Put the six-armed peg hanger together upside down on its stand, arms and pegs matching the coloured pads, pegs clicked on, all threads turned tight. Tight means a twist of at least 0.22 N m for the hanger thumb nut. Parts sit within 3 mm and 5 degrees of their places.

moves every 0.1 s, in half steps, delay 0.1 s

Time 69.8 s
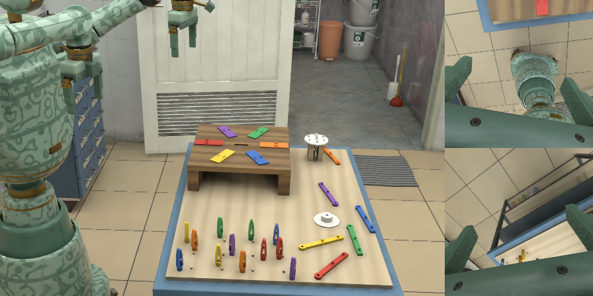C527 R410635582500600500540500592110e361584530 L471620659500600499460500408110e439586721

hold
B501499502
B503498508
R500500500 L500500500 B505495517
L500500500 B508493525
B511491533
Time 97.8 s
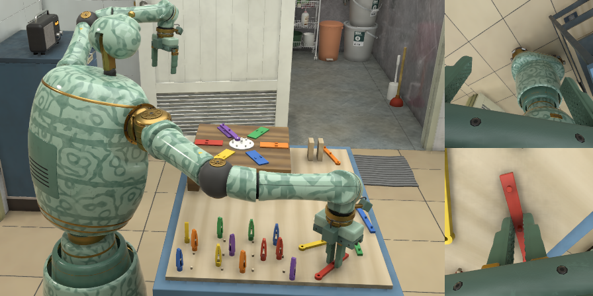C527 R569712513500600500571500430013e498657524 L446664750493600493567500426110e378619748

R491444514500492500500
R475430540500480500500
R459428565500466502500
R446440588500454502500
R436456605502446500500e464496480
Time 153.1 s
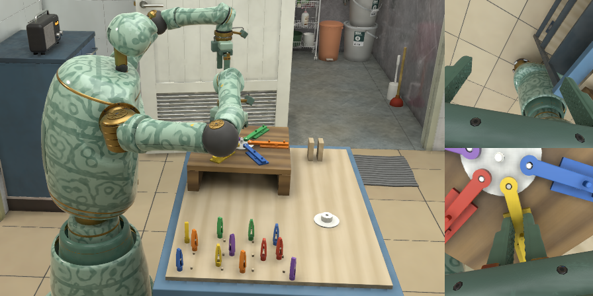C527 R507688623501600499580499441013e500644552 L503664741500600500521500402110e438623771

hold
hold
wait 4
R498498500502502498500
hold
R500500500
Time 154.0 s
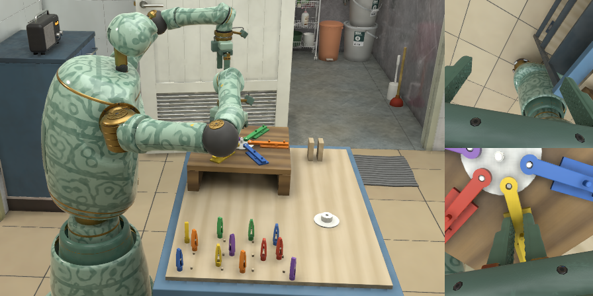C527 R506688623502600500580499440013e499644552 L503664741500600500521500402110e438623771

hold
R500502500
hold
R498506500
hold
R500500500
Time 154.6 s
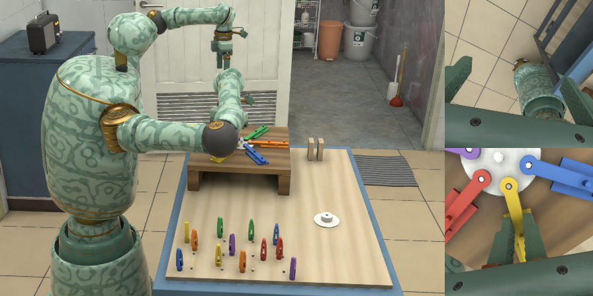C527 R507688623501600500580499440013e500644552 L503664741500600500521500402110e438623771

hold
hold
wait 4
R500498500
R500498500500500498500
hold
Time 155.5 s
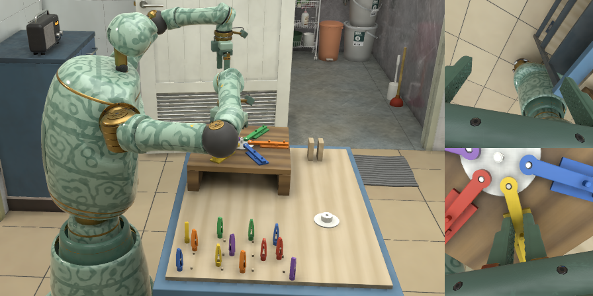C527 R507688623502600500580499440013e499644552 L503664741500600500521500402110e438623771

R500498498
R502500498
hold
R500502500
R500504500
hold
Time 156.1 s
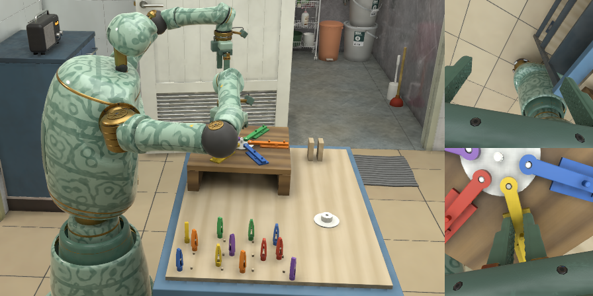C527 R507688623502600501580499440013e499645552 L503664741500600500521500402110e438623771

hold
R500500500500500500515
R502494498
R503474497
R508454490500498500500
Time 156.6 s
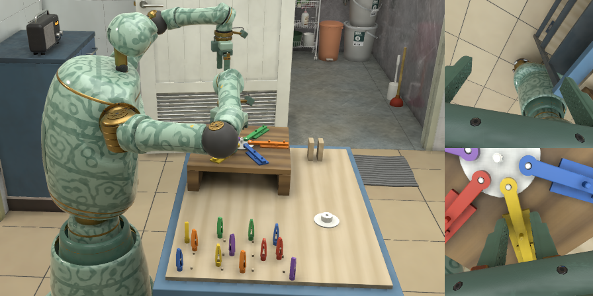C527 R507687622502600501580499440028e499643551 L503664741500600500521500402110e438623771

R529454472500490500500
R552466450500482500500
R575488428500476500500
R590504415500470500500
R597512411498468500500
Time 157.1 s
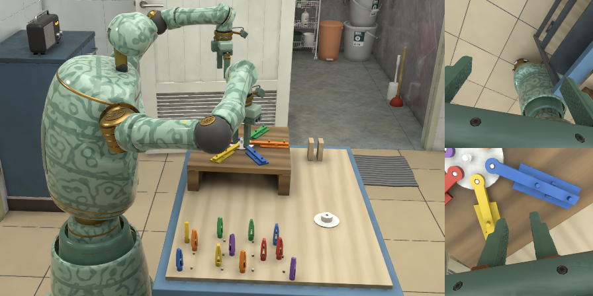C527 R521680610501600501588499453028e493639543 L503664741500600500521500402110e438623771

R600512409498468500520
R600514409498468500500
R598514407498468498500
R598514407498470498500
R600516409498470498500
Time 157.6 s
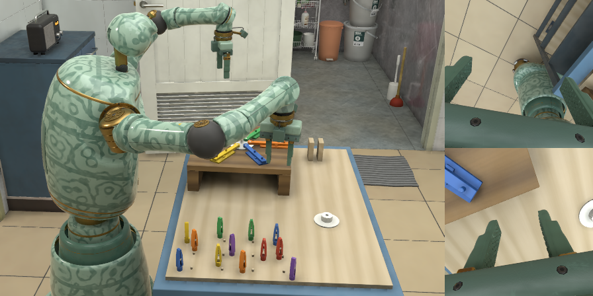C527 R547683586500600501598500481048e491639541 L503664741500600500521500402110e438623771

R599528413498468498500
R592540416498470498500
R577560431497476497500
R558574449497482497500
R533570470498490498500
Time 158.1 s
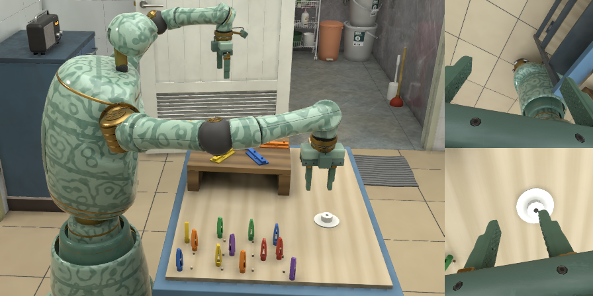C527 R570695564500600501600500506048e500644553 L503664741500600500521500402110e438623771

R515554489498496498500
R504530499
hold
hold
R500500500500500500500
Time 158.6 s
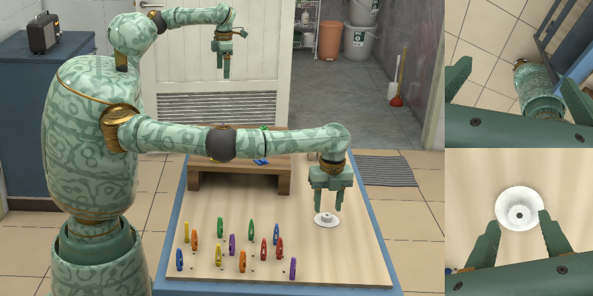C527 R573704562500600500600500509048e501648554 L503664741500600500521500402110e438623771

hold
hold
R498518500
R500534500
R500534500
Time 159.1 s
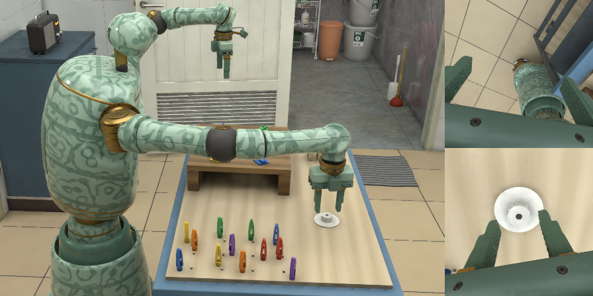C527 R573707562500600500600500510048e502651555 L503664741500600500521500402110e438623771

R500522502
hold
hold
R500498500
R500500500500500500460
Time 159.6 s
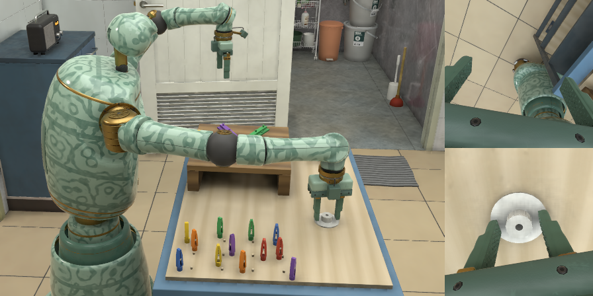C527 R574711562500600500600500510048e502652555 L503664741500600500521500402110e438623771

R498500500500500500460
R498498500500500500460
hold
hold
hold
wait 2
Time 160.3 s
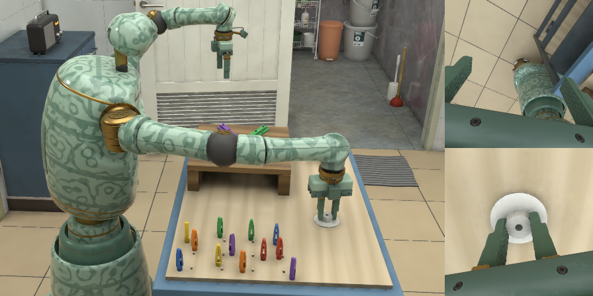C527 R574712562500600500600500510027e502652555 L503664741500600500521500402110e438623771

hold
R497472503500496500500
R492444508500492500500
R476420527500480500500
R461410547500464500500
R447416566500448500500
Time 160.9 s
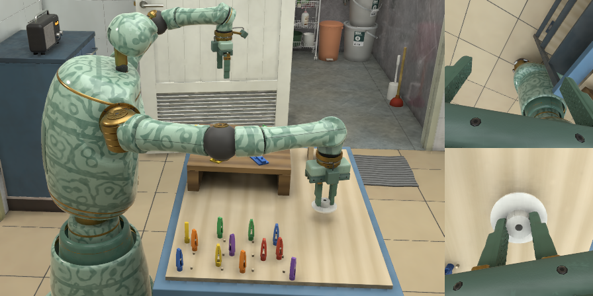C527 R569696568501600500597499525027e499644551 L503664741500600500521500402110e438623771

R435432582500436502500
R428448593500430502500
R426460596500426502500
R423468598500424502500
R423470600500422502500
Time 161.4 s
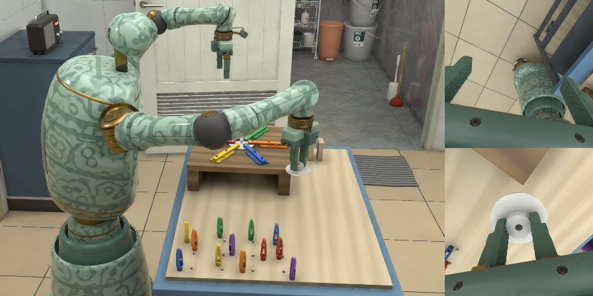C527 R551683592501600499562500578027e494635547 L503664741500600500521500402110e438623771

R423470600502422502500
R422470602502424502500
R422470602500424502500
R425472600500422502500
R425476600502422502500
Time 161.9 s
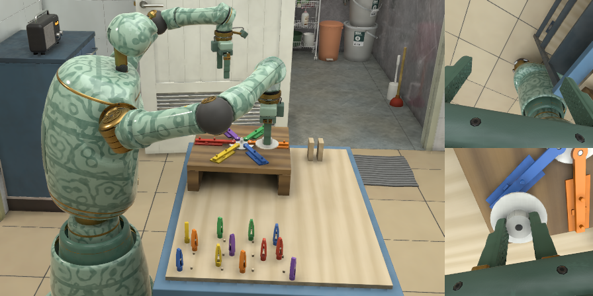C527 R531675618500600499496501600027e497627556 L503664741500600500521500402110e438623771

R428484595502428500500
R440504579502440500500
R454524560500454502500
R472536535502472502500
R486538515502488500500
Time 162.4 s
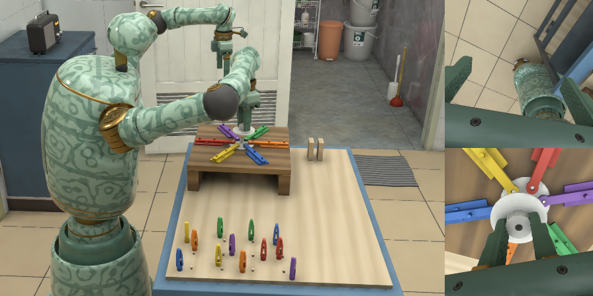C527 R517678637500600499449500586027e501626567 L503664741500600500521500402110e438623771

R495524505
R498508502
hold
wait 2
R500504500
R502508500500500502500
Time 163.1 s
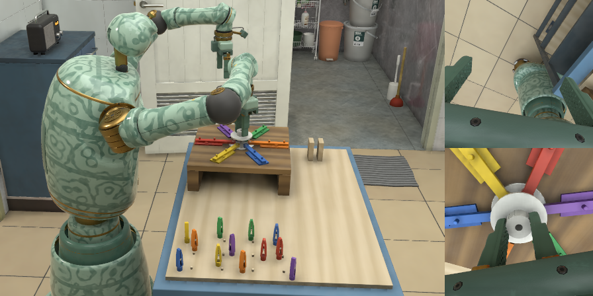C527 R517681637500600500448500585027e501629567 L503664741500600500521500402110e438623771

R500510500
R498510500
R498510500
R500510500
R500508500
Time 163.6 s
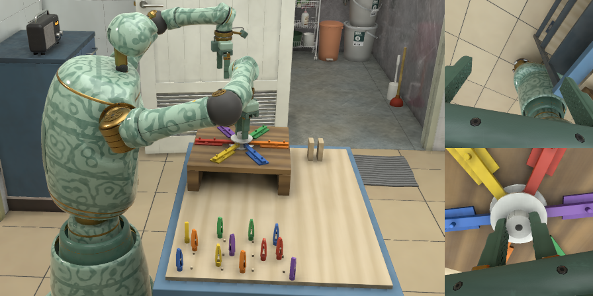C527 R517684637499600500448500585027e502630567 L503664741500600500521500402110e438623771

R498504500
hold
hold
R498502500500548500500
R498502500500598500500
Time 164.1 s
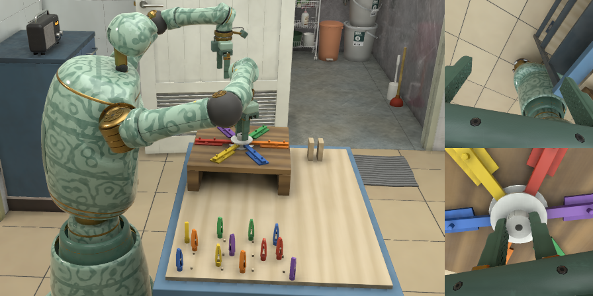C527 R517685638499600501460499591027e502631567 L503664741500600500521500402110e438623771

R500502500498616502500
R500502500498618502500e507520504
R500502500498620500500
R498502500500620500500
R498502500500620500500
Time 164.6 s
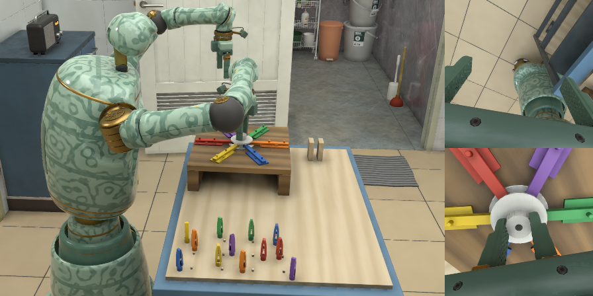C527 R517685638500600500562500578027e504635567 L503664741500600500521500402110e438623771

R498502500498620502500
R498502500498620502500
R498502500500618502500e507528504
R498502500500618502500
R498502500500620502500
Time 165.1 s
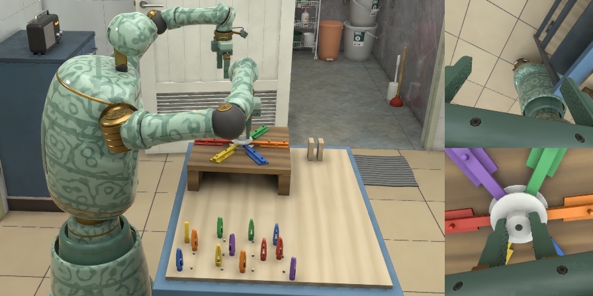C527 R517685637500600500598500480027e505640567 L503664741500600500521500402110e438623771

R498502500500620502500
R498502500500618502500
R498502500500618502500
R498502502500620502500e507530508
R498502502500620502500
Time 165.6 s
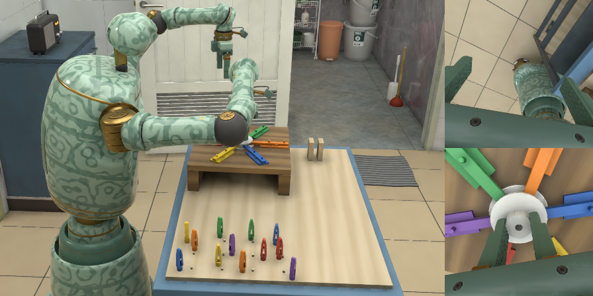C527 R517685637500600500526500404027e506646568 L503664741500600500521500402110e438623771

R498502502500618502500
R498502500500618502500
R498502500500620500500
R498502500500620500500e502512502
R498502500500620502500e500504500
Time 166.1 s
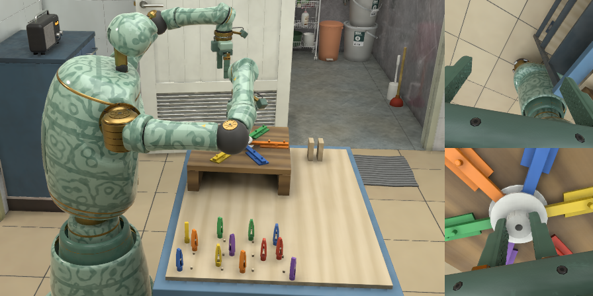C527 R517685637500600500426500433027e507651570 L503664741500600500521500402110e438623771

R500502500500620502500e500502500
R500502500500620500500e500502500
R500502500500620500500
R498502500500610502500
R498502500500570500500
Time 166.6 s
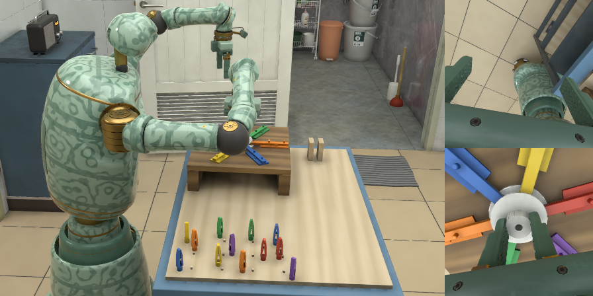C527 R517685637499600500406499533027e507653570 L503664741500600500521500402110e438623771

R498502500500518500513
R498500500500456502500
R500500500502408500500
R500496500502386500500
R498498500502382500500
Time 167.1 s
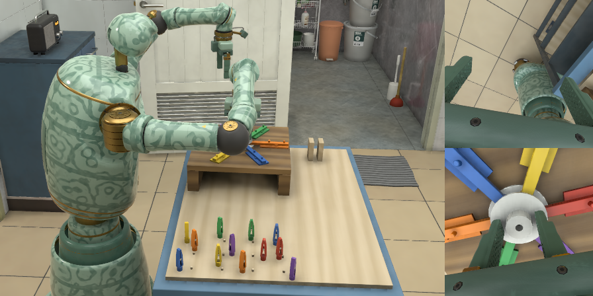C527 R517685637499600500401499488040e507650569 L503664741500600500521500402110e438623771

R498498500502382500500
R498498500502382498500
R500498500502380498500
R500498500500382498500
R500498500500382500500
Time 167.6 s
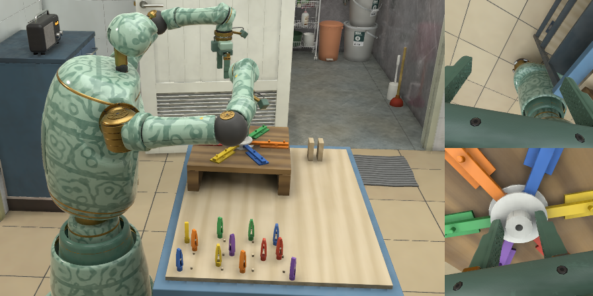C527 R517685637499600500467500406040e506643568 L503664741500600500521500402110e438623771

R498498500502382500500
R498498500502380500500
R498498498502380498500
R500500500502382498500
R500500500500382500500
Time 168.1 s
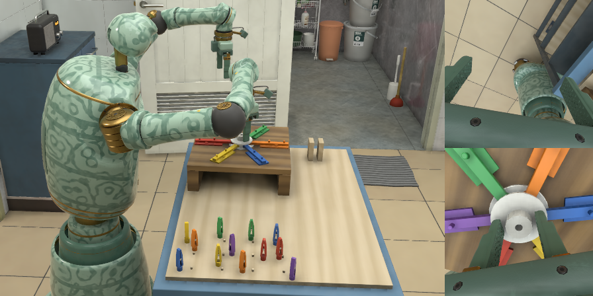C527 R517685637499600500570501428040e504637567 L503664741500600500521500402110e438623771

R500498500500382500500
R498498500502382500500
R498498500502380500500
R498498498502380500500
R500498500502382500500
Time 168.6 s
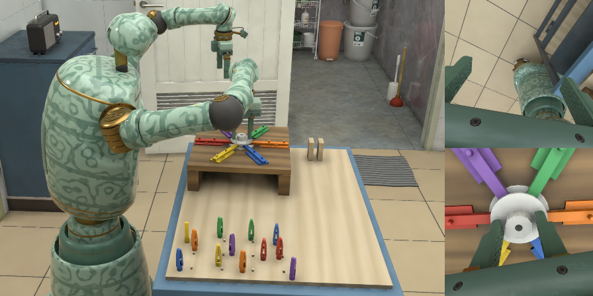C527 R517685637499600500595501531040e503632567 L503664741500600500521500402110e438623771

R498500500500382500500
R498500500500382500500
R498498500502382500500
R500498500502382500500
R500498500502380500500
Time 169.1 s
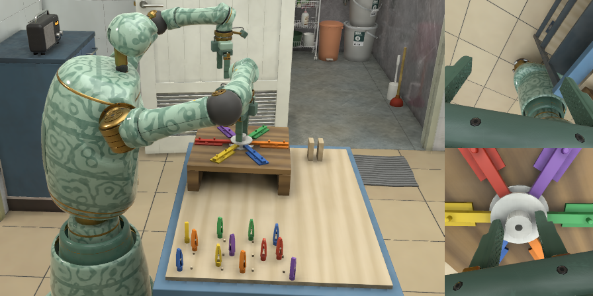C527 R517685637499600500515500599040e502629567 L503664741500600500521500402110e438623771

R500500500502380500500
R498500500500390500500
R498498500500430498500
hold
R498498498500496500500
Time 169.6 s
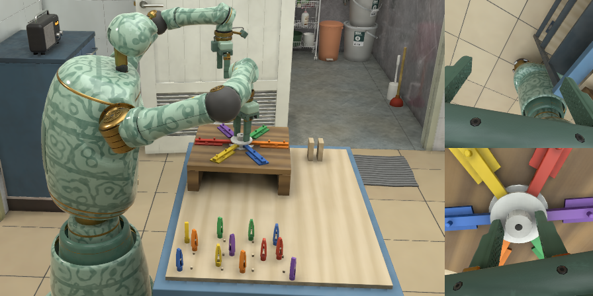C527 R517685638499600500443499582040e501627567 L503664741500600500521500402110e438623771

hold
R500500500
R500500500500510500460
R498500500500550500500
R498498500500594500500
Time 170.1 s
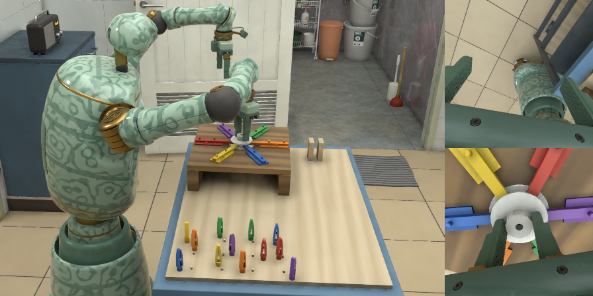C527 R517685637499600500456499590028e501627567 L503664741500600500521500402110e438623771

R498498500498614500500
R500500500498618500500
R498500500500618500500
R498500500500620500500
R498500500500618500500e506520499
